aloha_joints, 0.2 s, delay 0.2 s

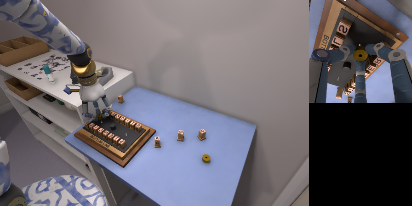R joints -44 28 -13 109 9 44 25, 423 239 72, 0 0 -100, 100 1 0, 21, tips 0 -19 146, 16 9 146, -16 9 146. Torso joints 513. Base. Camera 131 -263 510, 64 49 -60, 57 -82 -6
[-0.768, 0.491, -0.229, 1.908, 0.153, 0.764, 0.444, 0.15, 0.000, -0.019, 0.146, 0.016, 0.009, 0.146, -0.016, 0.009, 0.146, 0.513, 0.000, 0.000, 0.000]

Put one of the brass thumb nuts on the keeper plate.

[-0.763, 0.511, -0.223, 1.916, 0.160, 0.736, 0.438, 0.04, 0.000, -0.012, 0.144, 0.008, 0.004, 0.143, -0.009, 0.005, 0.142, 0.513, 0.000, 0.000, 0.001]
